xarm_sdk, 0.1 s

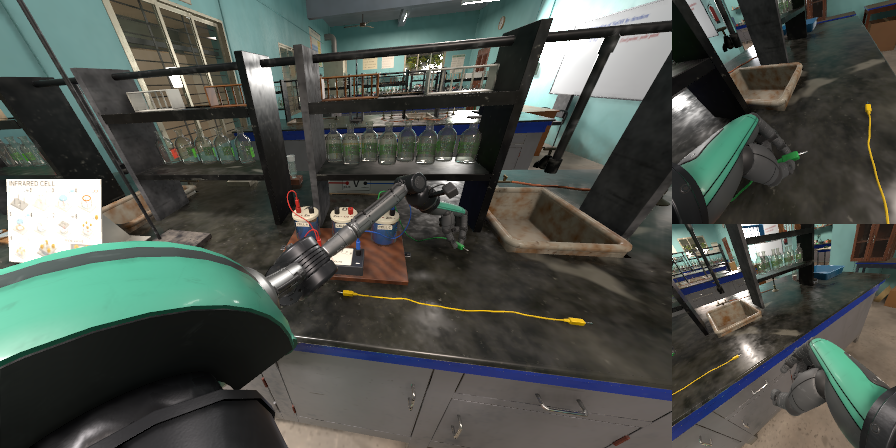R 429 -306 225, 20 68 -71, 96 -28 1, 16, tips 15 25 124, 15 69 126, 7 44 74, -10 40 66, -21 39 59. L 660 237 94, -5 -40 -92, -97 25 -6, 2, tips 15 -33 124, 16 -56 126, 6 -44 65, -10 -42 58, -22 -41 53. Base. Head 49 29. Camera 96 68 485, 53 66 -53, 75 -66 -6
right.set_servo_cartesian([429.4, -306.4, 225.3, 179.2, -45.1, 74.5])
right.set_gripper_position(146)
right.move_thumb(15.2, 24.8, 124.1)
right.move_index(15.0, 68.7, 125.5)
right.move_middle(6.6, 43.7, 73.9)
right.move_ring(-10.2, 40.4, 65.9)
right.move_little(-21.5, 39.2, 59.4)
left.set_servo_cartesian([660.4, 236.5, 94.0, -176.2, -23.4, -106.0])
left.set_gripper_position(16)
left.move_thumb(15.0, -33.2, 124.2)
left.move_index(16.1, -55.5, 125.5)
left.move_middle(6.4, -44.4, 64.8)
left.move_ring(-10.4, -41.9, 57.7)
left.move_little(-21.9, -40.9, 52.7)
base.move(0.0, 0.0, 0.0)
head.move(48.9, 29.0)

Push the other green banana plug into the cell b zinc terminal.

right.set_servo_cartesian([429.5, -306.4, 225.3, 179.2, -45.0, 74.5])
right.set_gripper_position(144)
right.move_thumb(15.1, 24.8, 124.2)
right.move_index(14.7, 68.5, 125.5)
right.move_middle(6.5, 43.8, 74.1)
right.move_ring(-10.2, 40.4, 66.5)
right.move_little(-20.8, 39.5, 58.6)
left.set_servo_cartesian([658.4, 238.4, 130.9, -171.8, -17.0, -113.3])
left.set_gripper_position(0)
left.move_thumb(16.0, -42.3, 121.4)
left.move_index(17.6, -47.0, 122.5)
left.move_middle(6.3, -44.3, 64.0)
left.move_ring(-10.5, -42.4, 56.8)
left.move_little(-21.9, -41.5, 51.4)
